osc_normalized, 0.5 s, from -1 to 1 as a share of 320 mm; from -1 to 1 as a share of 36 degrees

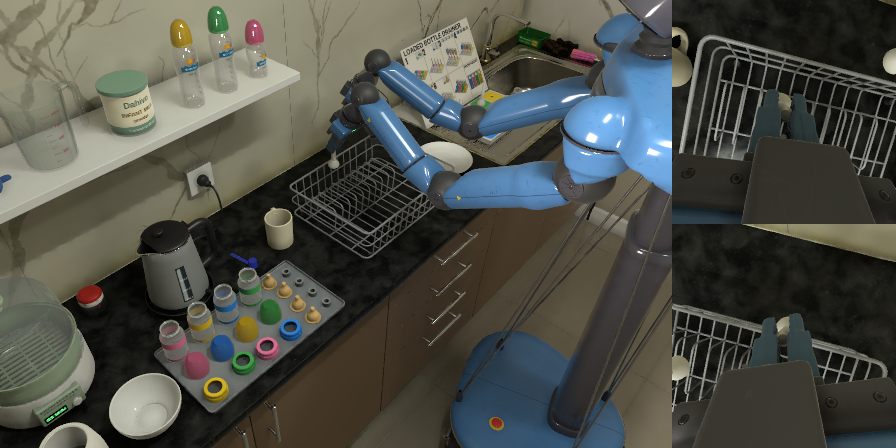R 788 -144 236, 47 7 -88, 13 -99 0, 12. L 740 9 236, 47 -11 -88, -22 -98 0, 12. Base. Camera 112 1232 1152, 34 -67 -66, -89 -45 -1

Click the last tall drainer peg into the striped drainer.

[0.000, 0.000, 0.000, 0.000, 0.000, 0.000, 1.00, 0.000, 0.000, 0.000, 0.000, 0.000, 0.000, 1.00, -0.049, -0.449, -0.394]
